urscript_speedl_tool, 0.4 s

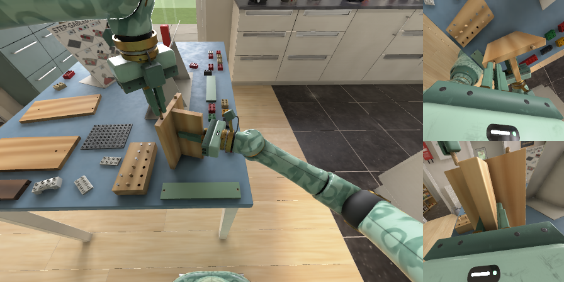R -85 358 337, -97 -1 25, 25 0 97, 15. L -125 239 300, 1 100 0, 77 -1 63, 6. Base. Head 0 50. Camera 481, 0 77 64, 100 0 0

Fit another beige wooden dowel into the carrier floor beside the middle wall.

speedl(in_tool([0.000, 0.000, 0.000, 0.00, 0.00, 0.00]), a=5) # right
rq_move(255) # right
speedl(in_tool([0.000, -0.002, 0.021, 0.00, 0.00, 0.00]), a=5) # left
rq_move(255) # left
set_base([0.000, 0.000, 0.000])
set_head([0.00, 0.00])
